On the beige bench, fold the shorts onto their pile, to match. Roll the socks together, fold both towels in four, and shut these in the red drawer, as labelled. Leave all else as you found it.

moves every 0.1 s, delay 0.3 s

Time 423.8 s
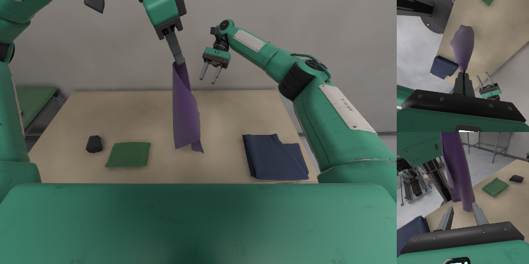C558 R508593377461554426412500547046e577564336 L487548336524597509466500594002e389528322 E500557

R496505482499494499500
R494508474498492498497e498505500
R493509470498490497494e497503500
R492510468497489497500e495503500
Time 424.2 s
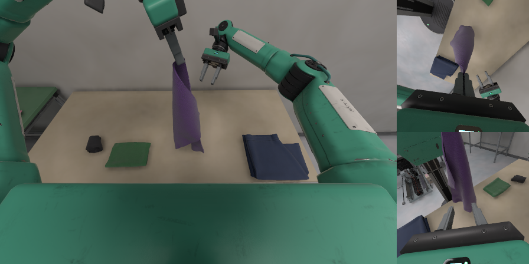C558 R508593375462555425411501546043e577565336 L487548336524597509466500594002e389528322 E500557

R492511467497489497496e495504500
R492510468497489497500e493504500
R493509469498490498500e493504501
R495507475498492498500e494504500
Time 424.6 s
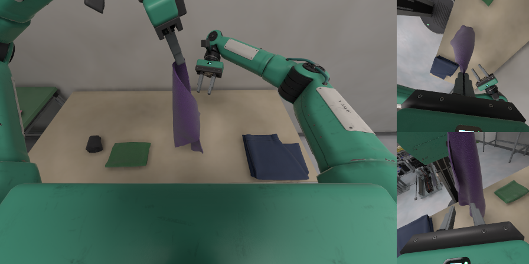C558 R504598362478553418405507530033e578566336 L487548337524597509466500594002e389528322 E500557

R497505483498494498500e493503500
R498502491
R500500497
hold
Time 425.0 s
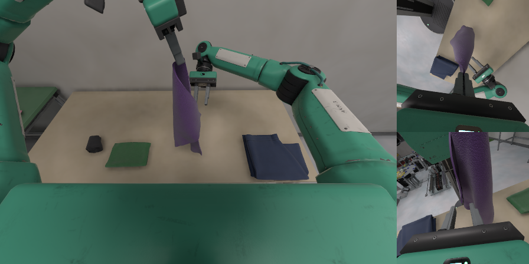C558 R502602351490551414402510518033e577568336 L487548337524597509466500594002e389528322 E500557

hold
hold
hold
hold
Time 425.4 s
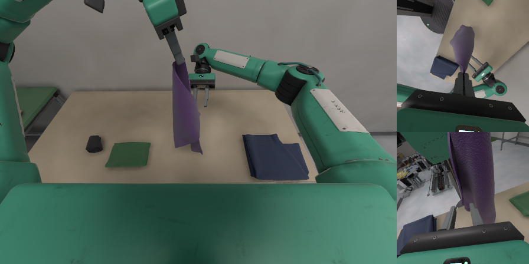C558 R501603349493550414402512515033e576568336 L487548337524597509466500594002e389528322 E500557

hold
hold
hold
hold
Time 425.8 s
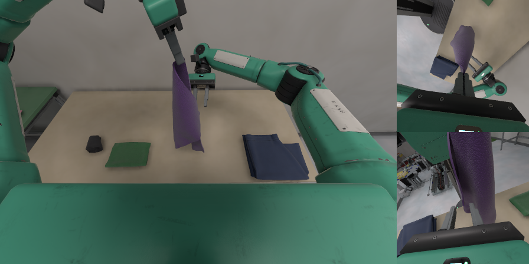C558 R501603349493550414402512515033e576568336 L487548337524597509466500594002e389528322 E500557

hold
hold
hold
hold
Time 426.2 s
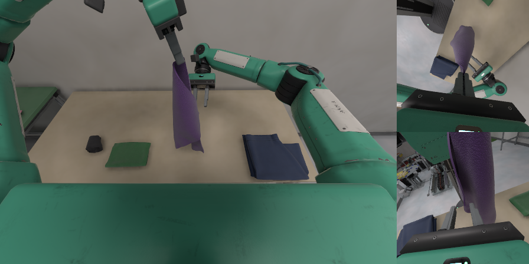C558 R501603349493550414402512515033e576568336 L487548337524597509466500594002e389528322 E500557

hold
hold
hold
hold
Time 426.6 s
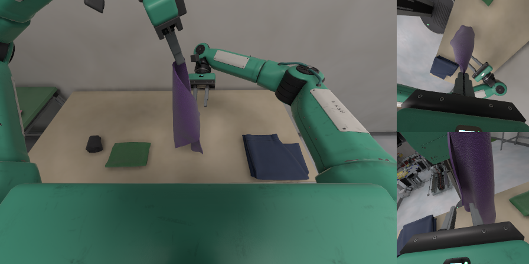C558 R501603349493550414402512515033e576568336 L487548337524597509466500594002e389528322 E500557

hold
hold
hold
hold
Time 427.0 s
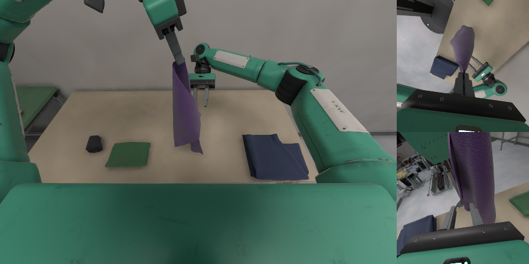C558 R501603349493550414402512515033e576568336 L487548337524597509466500594002e389528322 E500557

R501501495
R501503490
R501505486501500501500
R501507485
R501508483
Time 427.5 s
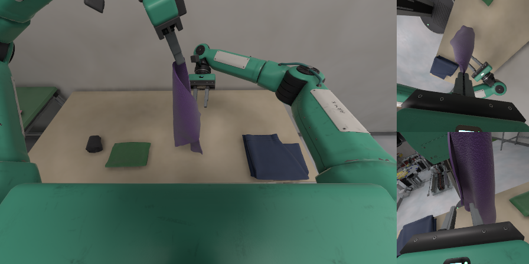C558 R501604348493550414402512515033e576568336 L487548337524597509466500594002e389528322 E500557

R500508484e506503498
R500506488e503502499
R499504491
R499502494
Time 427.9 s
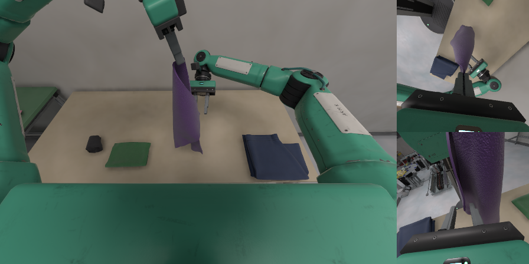C558 R501607341492550414402511515033e581571335 L487548337524597509466500594002e389528322 E500557

hold
hold
R501499499
hold
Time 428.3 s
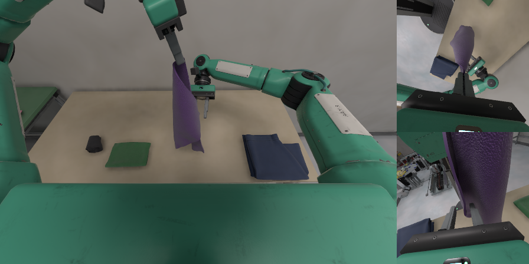C558 R501609339492550414402511515033e582572334 L487548337524597509466500594002e389528322 E500557

hold
hold
hold
hold
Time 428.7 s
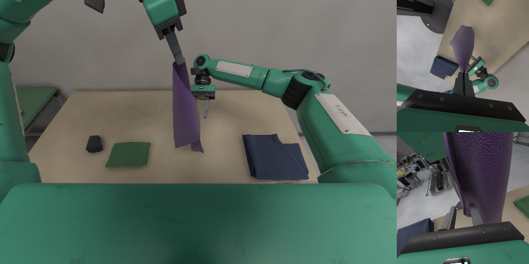C558 R501609339492550414402511515033e582572334 L487548337524597509466500594002e389528322 E500557

hold
hold
hold
hold
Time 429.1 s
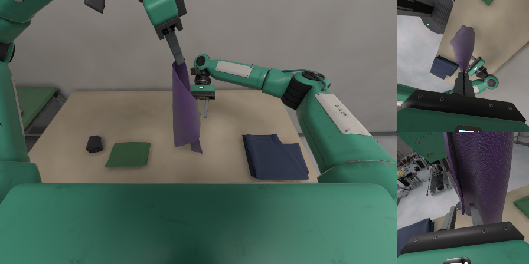C558 R501609339492550414402511515033e582572334 L487548337524597509466500594002e389528322 E500557

R500499498500500500488
R500499498500500500477
hold
R501500498500500500490
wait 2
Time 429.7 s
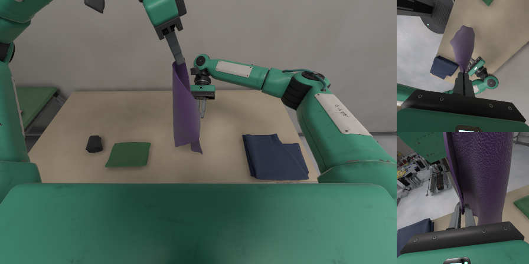C558 R501609338492550414402511515010e582572334 L487548337524597509466500594002e389528322 E500557

hold
hold
hold
hold
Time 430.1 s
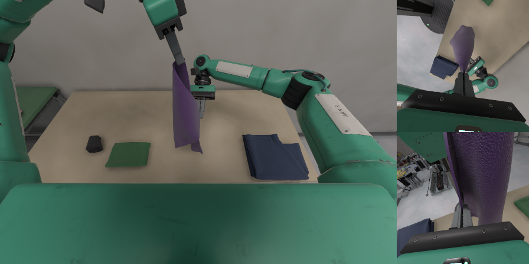C558 R501609338492550414402511515003e582572334 L487548337524597509466500594002e389528322 E500557

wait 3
R503498500501502500500 L500499498500496501500
R505496501502504500500 L499500498499492501500
R507494501503506500500 L499500497499488501500
R508493501503506501500 L499500496499484502500
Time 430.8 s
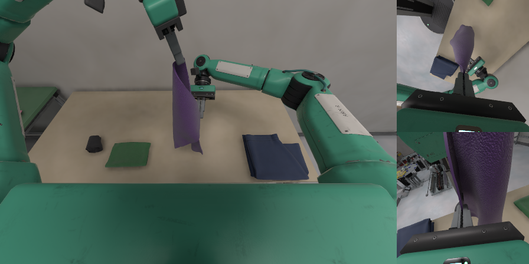C558 R501609338492550414402511515003e582572334 L487548337524597509466500594002e389528322 E500557

R509492502504507501500 L498500496499483502500
R509492502504508501500 L498500496498483502500
R508492502504508501500 L497500497498482502500
R508492501504507501500 L497501497498482502500e501490497
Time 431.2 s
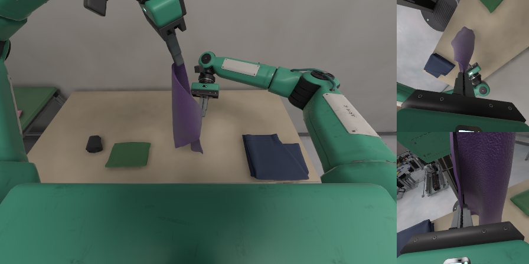C558 R503607339486553417403510523003e588570333 L486548336521597511449501586002e389526321 E500557

R508492500504507501500 L497501496499483502500
R508491500504508501500 L496501495499483502500
R508490501503508501500e518492493 L496501495498483502500
R508490501504507501500 L496501496498482502500
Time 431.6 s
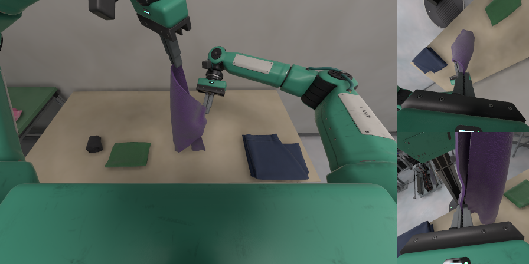C558 R507604341476558422406507534003e597568331 L485549335515598513428502570002e389522320 E500557

R508491500504507501500 L496501496499482502500
R508490500504507501500 L496501496499483502500
R508490500504508499500 L496502495498483501500
R508490500505509496500 L495502495497483500500e498496497
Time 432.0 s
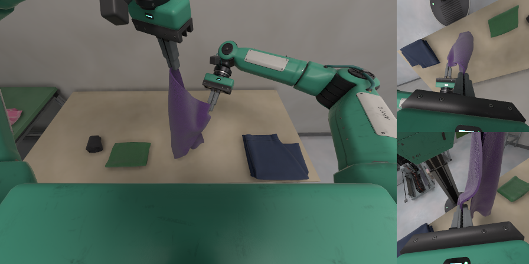C558 R510600341467562429410503544003e605565327 L483550334508599513412501548002e390519319 E500557

R508489498505509495500 L494502496498483500500e497495496
R508488497505509495500 L494502495498483500500e497497497
R509487496505510495500 L495502495497482500500e497499498
R509487495505510495500 L495502495497482500500e496499497
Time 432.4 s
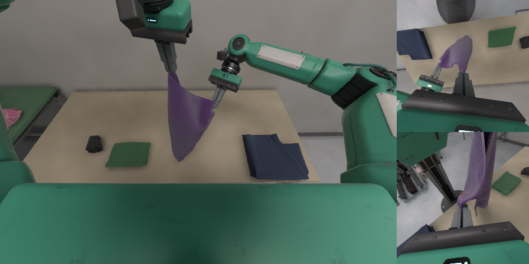C558 R514596342460567438417501555003e613561323 L481551332503599512403501524002e390517318 E500557

R509487494505509495500 L494503495498483500500e495499497
R509486493504509495500 L493503495498483500500e495500497
R508486493504509495500 L493503495498483499500e495500497
R508487493505509495500 L493504494498483499500e495500496
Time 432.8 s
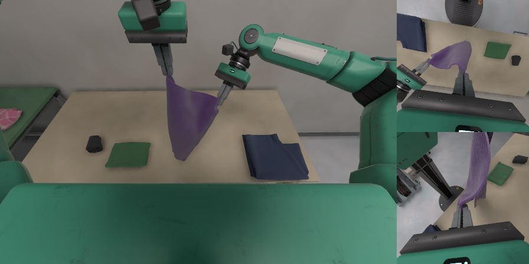C558 R518591341457575450426503567003e620555319 L479552331501600508400501497002e388515316 E500557

R507486492505509495500 L493504494497483500500e495499496
R507487491505510495500 L494503495497483500500
R507487492505510495500 L495503495498483500500
R506488492505509495500 L495503494498483500500
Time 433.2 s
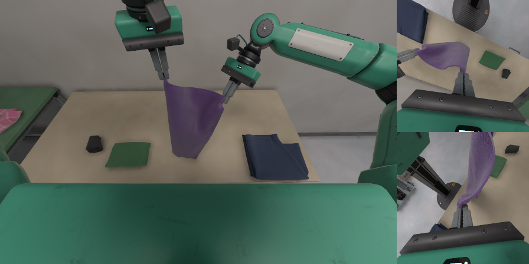C558 R522586338457582461436503577003e626549314 L476555329500600505404502471002e386514314 E500557

R505488492504509494500 L495503494498483499500
R504488491503509494500e502483494 L494504494498482499500
R504489491502509493500 L494504493499482499500
R505489491502509493500 L495503493499483498500
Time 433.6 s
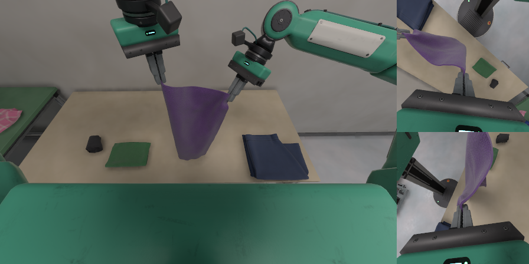C558 R525580335459587474448501585003e630543309 L474556327500600501415500448002e384514313 E500557

R505489490502509493500 L496503493499483498500e492498493
R504489489502510493500 L496504493499483498500
R504490488502510493500 L496504493500483498500
R504490488501509493500 L496504492500483499500
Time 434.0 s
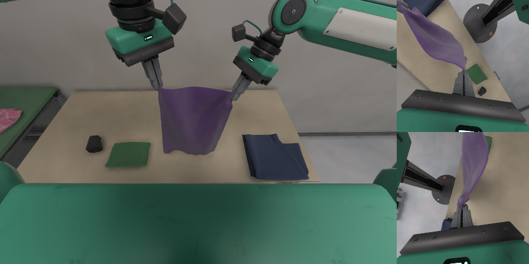C558 R527575332465592483460502592003e632536306 L472558325502600499432501427002e380514310 E500557

R504490488501509493500 L496504492499482499500
R504490488502509493500 L496504493499482498500
R503490486502509493500 L496503492499483498500e492498492
R503490486502509493500 L496503491499483498500
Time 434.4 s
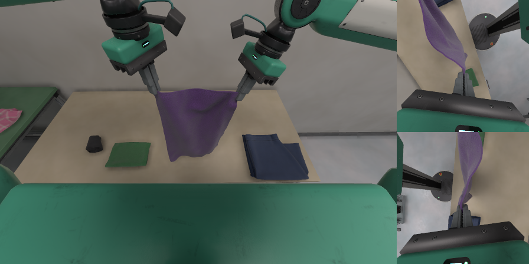C558 R529571327473596490474503597003e632529304 L470560323505600499453501412002e377513307 E500557

R503491485502509493500 L497504491499483498500
R502491486501509494500 L497504492499483499500
R502492489501508495500 L497503494500486499500
R502495492501505496500 L498502495500491499500
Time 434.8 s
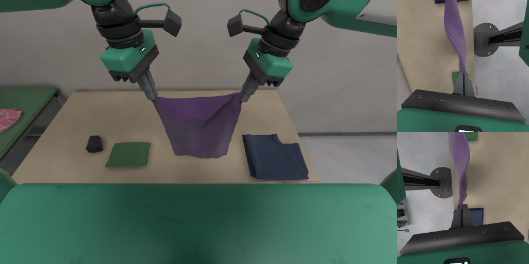C558 R531567322482598496488502599003e630523303 L469563320508600499479501402002e373513304 E500557

R500497495
R500499498500501500500 L500500498500499500500
L501500499500499500500
hold
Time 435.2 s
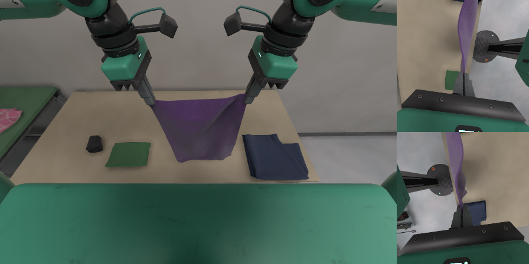C558 R532564318490599500499500600003e628517302 L468564317510599500499500400002e371513301 E500557

hold
hold
hold
R499499498
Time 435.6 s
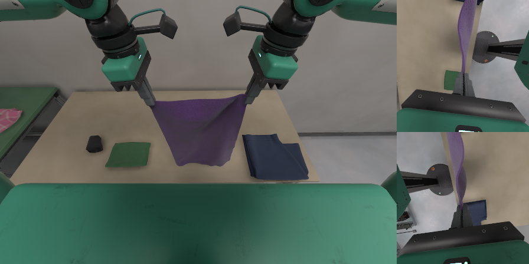C558 R532564317490599500500500600003e628517302 L468565317510599500500500400002e371513301 E500557

Re498497499
hold
hold
hold
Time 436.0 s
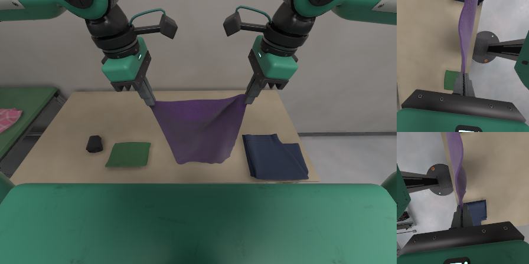C558 R531564317490599500500500600003e628517302 L468565317510599500500500400002e371513301 E500557

hold
hold
hold
hold
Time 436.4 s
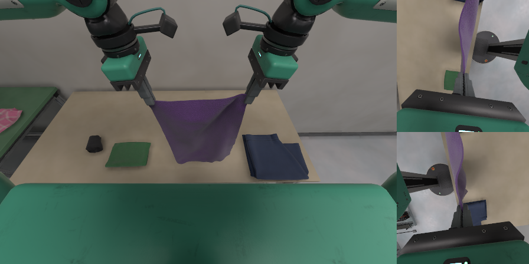C558 R531564317490599500500500600003e628516302 L468564317511599500500500400002e371513301 E500557

hold
hold
hold
hold
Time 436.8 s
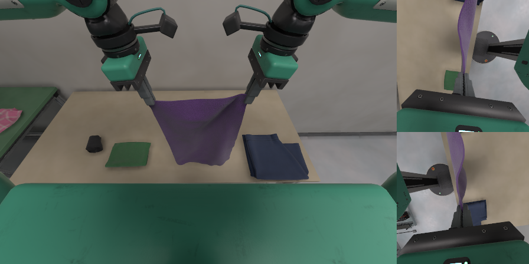C558 R531564317490599500500500600003e628516302 L468564317510599500500500400002e371513301 E500557

hold
hold
hold
hold
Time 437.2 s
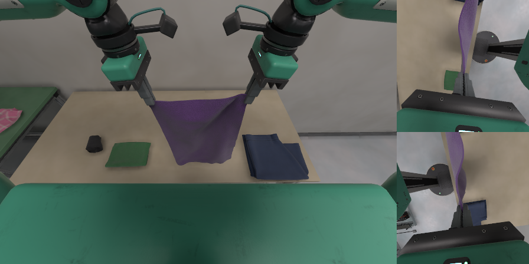C558 R531564317490599500500500600003e628516302 L468564317510599500500500400002e371513301 E500557

hold
hold
hold
hold
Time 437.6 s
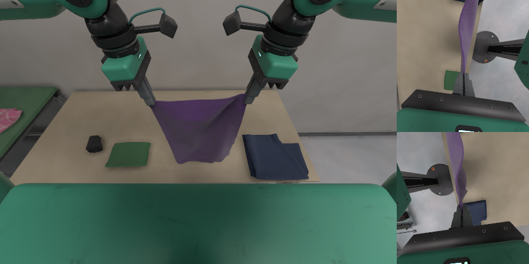C558 R531564317490599500500500600003e628516302 L468564317510599500500500400002e371513301 E500557

hold
hold
hold
hold
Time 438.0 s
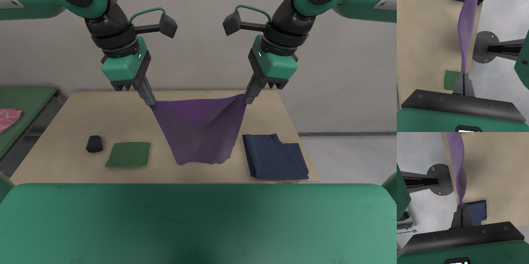C558 R531564317490599500500500600003e628516302 L468564317510599500500500400002e371513301 E500557

hold
hold
hold
hold
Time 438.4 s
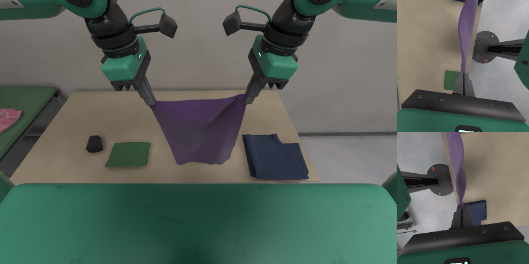C558 R531564317490599500500500600003e628516302 L468564317510599500500500400002e371513301 E500557

hold
hold
hold
R501504504 L498502504
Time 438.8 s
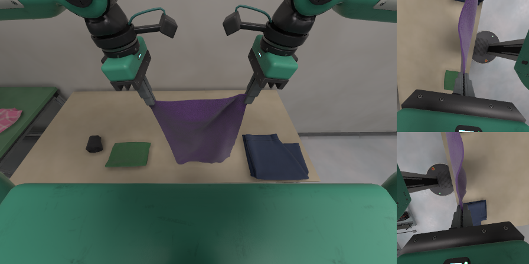C558 R531564317490599500500500600003e628516302 L468564317510599500500500400002e371513301 E500557

R502510510 L497506510e499504502
R503517517 L497510517e500506504
R503520522 L498512522e501509507
R502520524 L499515524e502510509
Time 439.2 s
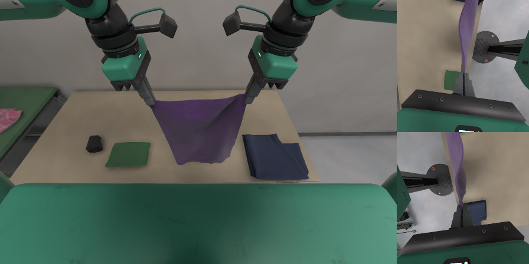C558 R532565318490599500500500600003e628517302 L467565318510599500500500400002e371513302 E500557

R501520524 L499516524e503510509
R500519524 L500518524e504511510
R500518525 L500519524e505512511
R500518525 L500519524e505512511
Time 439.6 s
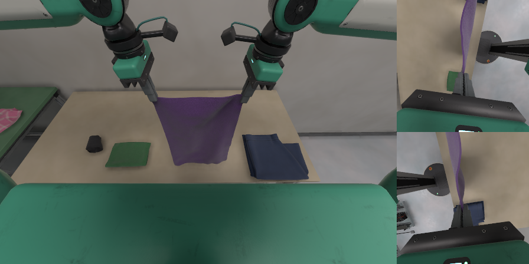C558 R533573327490599499500501600003e628522305 L466571327510599499500499400002e371517304 E500557

R500520525 L500519525e505512511
R500520524 L500520524e506512511
R500521523 L501521523e506512511
R500521522 L501521523e507512511
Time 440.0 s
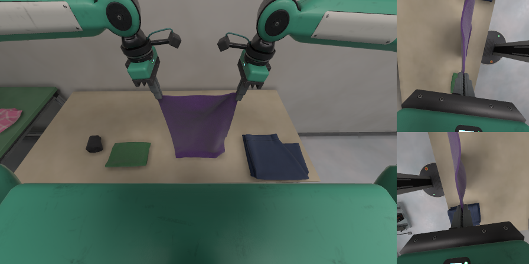C558 R533582339490599499500501600003e626527309 L466579339510599499500499400002e373521308 E500557

R500521522 L500522523e507513511
R500522522 L501522522e508513511
R500523522 L501522522e507512510
R500522522 L500522522e508512510
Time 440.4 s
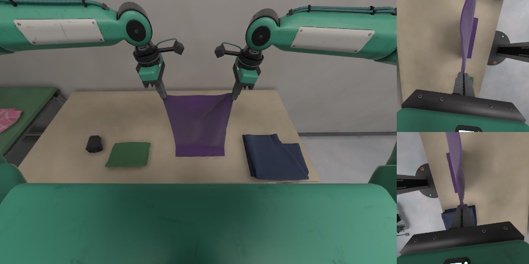C558 R533592350490599499500501600003e623532313 L466589350510599500500500400002e376526313 E500557

R500522522 L500522522e508513510
R500523522 L500522522e508515510
R500522522 L500522522e511514511
R500522522 L501522522501500499500e511513510
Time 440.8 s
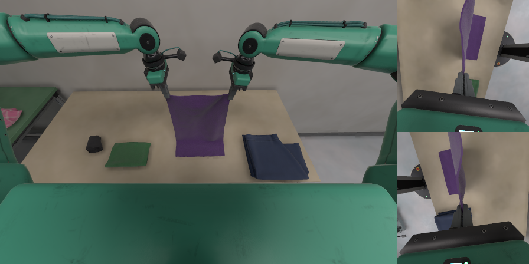C558 R533602360490599499500501600003e620537317 L466599360510600500500500400002e379532317 E500557

R500522522 L501522522e511514510
R500522522 L500522522e513515511
R500522522 L500522522
R500522521 L500522522
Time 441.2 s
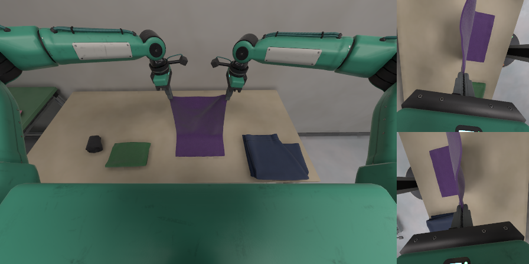C558 R533612370490599499500501600003e616542321 L466610370510599500500500400002e384537321 E500557

R500522521 L501521522
R500522522 L500522522500499500500
R500522522 L500522522
R500523522e481515509 L500522522e518514509
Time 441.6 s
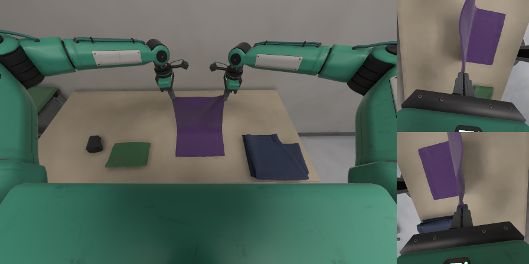C558 R533623381490599499500501600003e610549325 L466620381510599500500500400002e389544325 E500557

R500522521e480514509 L501521521
R500516516 L501516516
R499511510 L500511510
R500504505 L500505504
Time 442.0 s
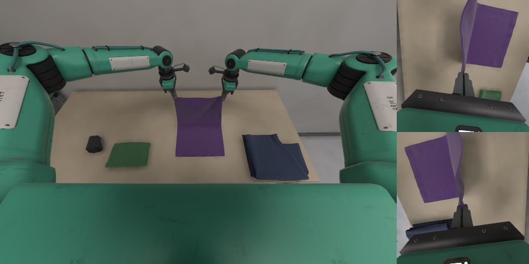C558 R533633391490599499500501600003e604555328 L466630391510599499500499400002e395550329 E500557

L500500500
hold
hold
hold
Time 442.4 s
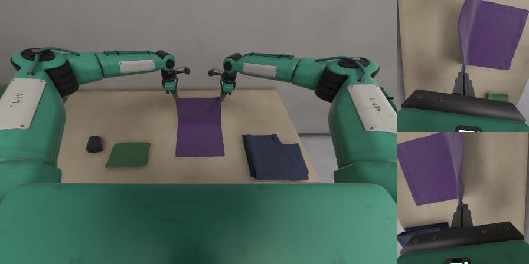C558 R533639396490599499500501600003e599559330 L466637396510599500500500400002e399554331 E500557

hold
hold
hold
hold
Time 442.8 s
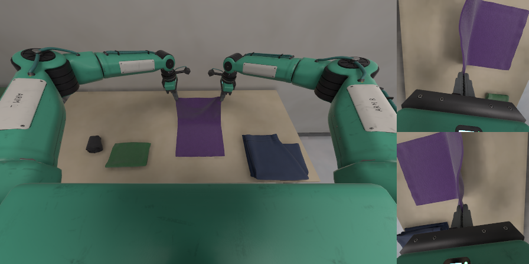C558 R533639397490599500500500600003e599559330 L466637396510599500500500400002e400554331 E500557

hold
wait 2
R500495492503500500500 L500495492502500500500
R500490484505500499500 L499491483505500501500
R501487476507500499500 L499489475507499502500
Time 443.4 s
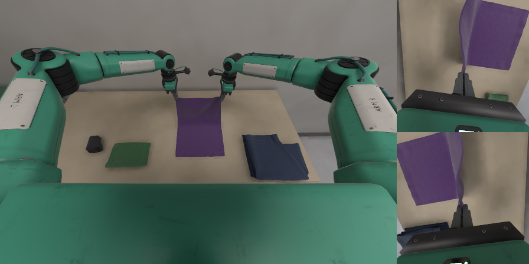C558 R533639397490599500500500600003e599559330 L466637396510599500500500400002e400554331 E500557

R501488471508500499500 L500490470508499502500
R501494470509500499500e517487491 L500494469509500501500
R501499472509500499500e515490492 L500499470509500501500e485491491
R500504471509501499500 L499505470509499501500e487492492
